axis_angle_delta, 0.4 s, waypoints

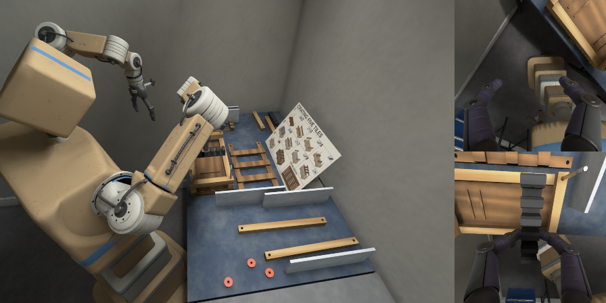R 435 -119 200, 0 0 -100, -69 -72 0, 23, tips 0 -21 145, 0 19 146. L 384 204 292, 0 0 -100, 0 -100 0, 100, tips 0 59 146, 0 -58 147. Base. Camera -58 -591 821, 60 43 -68, 60 -80 2

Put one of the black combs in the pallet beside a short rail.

right position: 0.0 -0.2 -9.2; rotation: -0.50 0.84 0.21 0.1; gripper: 0.8; thumb: 0.0 2.6 -1.2; index: 0.0 -3.7 -2.0
left position: 0.0 0.0 0.0; gripper: 10.0; thumb: 0.0 0.0 0.0; index: 0.0 0.0 0.0
base: 0.0 0.0 0.0
